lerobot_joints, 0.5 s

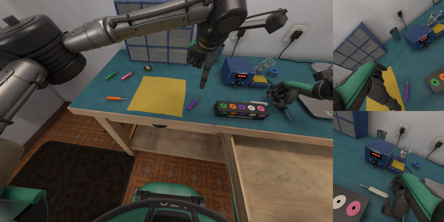R joints 17 44 18 101 60 -81 8, 512 -407 910, 2 34 -94, 100 -7 0, 15, tips 17 26 106, 17 69 107, 6 43 74, -10 40 66, -21 39 60. L joints 103 13 -80 99 59 -97 81, 491 -79 1044, 0 0 -100, -100 0 0, 72, tips 15 12 123, 15 -106 124, 6 -44 74, -10 -40 66, -21 -39 60. Torso joints 230. Base. Head 5 44. Camera 141 7 1274, 61 6 -79, 9 -100 -1
{"right_j1.pos": 16.6, "right_j2.pos": 43.6, "right_j3.pos": 18.2, "right_j4.pos": 101.2, "right_j5.pos": 60.5, "right_j6.pos": -81.2, "right_j7.pos": 8.0, "right_grip.pos": 16, "right_thumb_x.pos": 17.1, "right_thumb_y.pos": 25.9, "right_thumb_z.pos": 106.5, "right_index_x.pos": 17.3, "right_index_y.pos": 68.8, "right_index_z.pos": 107.4, "right_middle_x.pos": 6.3, "right_middle_y.pos": 43.4, "right_middle_z.pos": 74.3, "right_ring_x.pos": -9.9, "right_ring_y.pos": 40.4, "right_ring_z.pos": 66.1, "right_little_x.pos": -20.9, "right_little_y.pos": 39.3, "right_little_z.pos": 59.5, "left_j1.pos": 103.0, "left_j2.pos": 12.5, "left_j3.pos": -79.9, "left_j4.pos": 98.6, "left_j5.pos": 59.4, "left_j6.pos": -96.5, "left_j7.pos": 81.5, "left_grip.pos": 75, "left_thumb_x.pos": 15.2, "left_thumb_y.pos": 12.3, "left_thumb_z.pos": 123.0, "left_index_x.pos": 15.4, "left_index_y.pos": -105.6, "left_index_z.pos": 123.8, "left_middle_x.pos": 5.9, "left_middle_y.pos": -43.9, "left_middle_z.pos": 74.3, "left_ring_x.pos": -10.0, "left_ring_y.pos": -40.4, "left_ring_z.pos": 66.4, "left_little_x.pos": -21.1, "left_little_y.pos": -39.0, "left_little_z.pos": 59.7, "t1.pos": 230.1, "forward.pos": 0.0, "left.pos": 0.0, "turn_left.pos": 0.0, "pan.pos": 5.0, "tilt.pos": 44.0}

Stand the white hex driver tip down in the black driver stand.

{"right_j1.pos": 13.8, "right_j2.pos": 41.3, "right_j3.pos": 17.2, "right_j4.pos": 100.5, "right_j5.pos": 59.2, "right_j6.pos": -77.6, "right_j7.pos": 5.6, "right_grip.pos": 16, "right_thumb_x.pos": 16.7, "right_thumb_y.pos": 25.7, "right_thumb_z.pos": 105.9, "right_index_x.pos": 17.6, "right_index_y.pos": 68.7, "right_index_z.pos": 107.7, "right_middle_x.pos": 6.3, "right_middle_y.pos": 43.5, "right_middle_z.pos": 74.4, "right_ring_x.pos": -9.9, "right_ring_y.pos": 40.5, "right_ring_z.pos": 66.2, "right_little_x.pos": -21.2, "right_little_y.pos": 38.5, "right_little_z.pos": 59.7, "left_j1.pos": 103.1, "left_j2.pos": 12.5, "left_j3.pos": -79.9, "left_j4.pos": 98.6, "left_j5.pos": 59.4, "left_j6.pos": -96.5, "left_j7.pos": 81.5, "left_grip.pos": 75, "left_thumb_x.pos": 15.1, "left_thumb_y.pos": 12.0, "left_thumb_z.pos": 123.1, "left_index_x.pos": 15.3, "left_index_y.pos": -105.7, "left_index_z.pos": 123.9, "left_middle_x.pos": 5.8, "left_middle_y.pos": -43.9, "left_middle_z.pos": 74.2, "left_ring_x.pos": -10.1, "left_ring_y.pos": -40.1, "left_ring_z.pos": 66.4, "left_little_x.pos": -20.8, "left_little_y.pos": -39.0, "left_little_z.pos": 59.7, "t1.pos": 230.2, "forward.pos": 0.0, "left.pos": 0.0, "turn_left.pos": 0.0, "pan.pos": 5.0, "tilt.pos": 44.0}
